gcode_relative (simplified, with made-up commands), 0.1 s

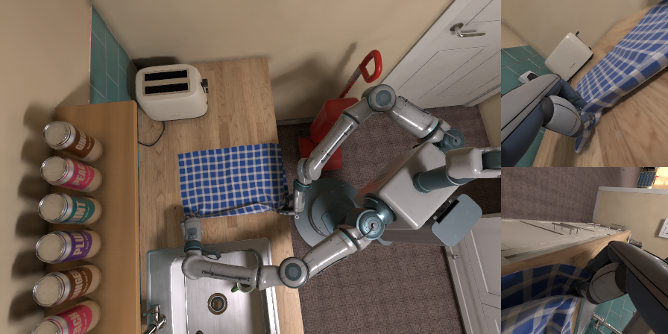R 288 353 210, 31 72 -61, -95 22 -23, 0, tips 15 42 123, 22 54 121, 4 49 124, -13 47 120, -28 50 106. L 492 635 206, 36 -14 -92, -75 55 -37, 0, tips 19 -45 121, 21 -59 122, 7 -49 124, -13 -48 119, -28 -50 106. Camera 313 505 1358, 16 -15 -98, -68 -74 0

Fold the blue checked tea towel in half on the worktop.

T1 G91 G1 X-2.4 Y0.7 Z-0.9 A0.0 B0.0 C0.0 S0.6
T1 M100 (thumb) -2.0 -21.0 11.0
T1 M100 (index) 1.0 14.0 6.0
T1 M100 (middle) -1.0 12.0 4.0
T1 M100 (ring) 0.0 6.0 1.0
T1 M100 (little) -1.0 8.0 1.0
T2 G91 G1 X-0.6 Y0.5 Z-0.5
T2 M100 (thumb) -3.0 20.0 9.0
T2 M100 (index) 1.0 -11.0 3.0
T2 M100 (middle) 0.0 -13.0 3.0
T2 M100 (ring) -1.0 -10.0 0.0
T2 M100 (little) -1.0 -7.0 1.0
